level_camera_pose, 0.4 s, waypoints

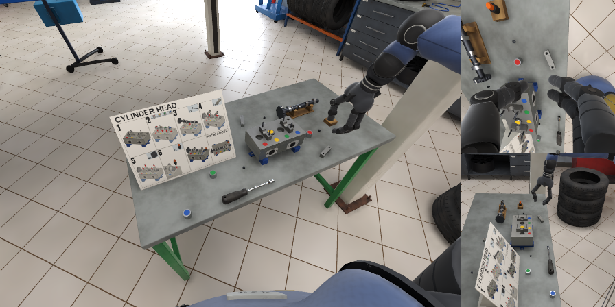R 413 538 625, -17 97 15, 25 19 -95, 38, tips 0 -31 177, 15 29 178, -15 30 178. Base. Head -12 49. Camera 1539, 0 76 65, 100 1 0
R603635406483597515525519405038t500500500i500500500m500500500 B500500500 E500500

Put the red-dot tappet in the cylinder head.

R605628412487597518527521406038
